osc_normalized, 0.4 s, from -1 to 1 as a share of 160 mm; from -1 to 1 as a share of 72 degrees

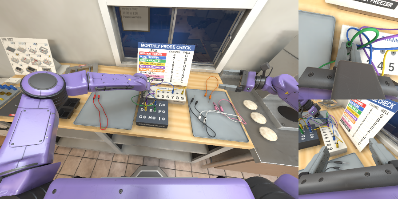R 565 -413 224, 52 81 -28, 85 -46 25, 94. L 635 34 77, 58 -8 -81, -13 -99 0, 11. Base. Head 0 52. Camera 125 0 595, 62 0 -78, 0 -100 0

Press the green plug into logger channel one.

[0.000, 0.000, 0.000, 0.000, 0.000, 0.000, -1.00, 0.000, 0.000, -0.067, 0.000, 0.000, 0.000, 1.00, 0.000, 0.000, 0.000, 0.000, 0.000]
